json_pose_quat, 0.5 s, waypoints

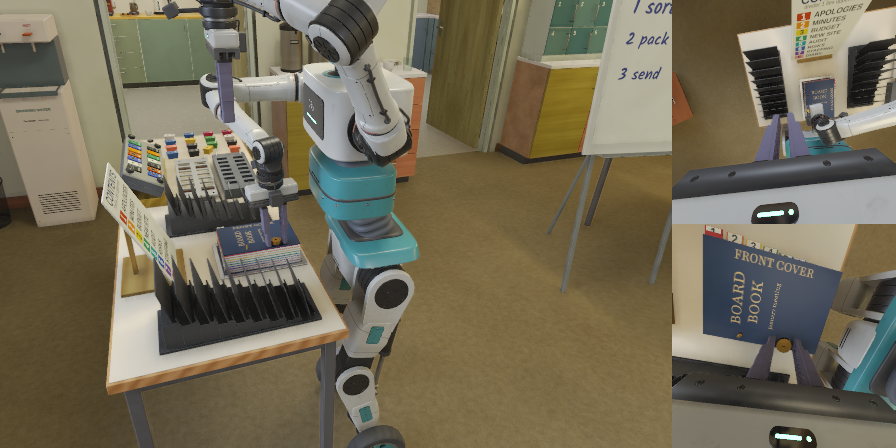R 253 20 880, -4 0 -100, -99 -13 4, 33. L 361 146 1267, 0 0 -100, 6 -100 0, 14. Base. Camera 425 1107 1540, -26 -83 -49, -96 29 3
{"right": {"position": [0.253, 0.020, 0.880], "rotation": [0.011, 0.751, -0.660, -0.016], "gripper": 0.033}, "left": {"position": [0.361, 0.146, 1.267], "rotation": [0.002, -1.000, -0.031, -0.001], "gripper": 0.014}, "base": [0.000, 0.000, 0.000]}

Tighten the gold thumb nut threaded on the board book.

{"right": {"rotation": [0.012, 0.645, -0.764, -0.015], "gripper": 0.000}}
